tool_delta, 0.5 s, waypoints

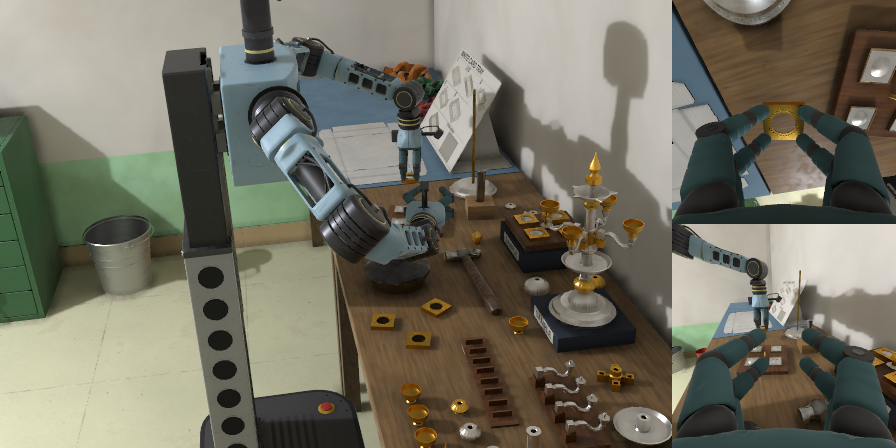R 166 782 1671, 21 0 98, 98 0 -21, 36, tips 19 -26 131, 19 26 131, -19 26 131, -19 -25 131. L 152 889 2074, 0 100 0, -14 0 -99, 29, tips 18 22 130, 19 -23 130, -19 -23 131, -19 22 130. Base. Camera 967, -3 45 89, 100 6 0

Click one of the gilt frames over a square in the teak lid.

R500500500500500500499t500500500i500500500m500500500r500500500 L484615490499500505485t500486495i500522491m500523491r500478491 B500500500
